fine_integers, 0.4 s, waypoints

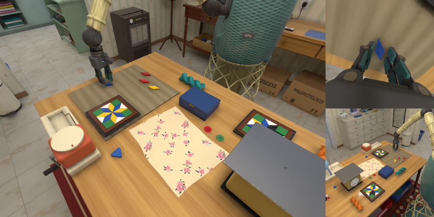R 621 -670 49, 0 1 -100, 97 -23 0, 37. Base. Camera 1185 -66 577, -64 -29 -71, -40 92 -1
62084,-66961,4901,-24585,-19480,-148,3660,0,0,0

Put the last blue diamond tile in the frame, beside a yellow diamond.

62123,-66808,4924,-24584,-19480,-149,3660,19,2,2
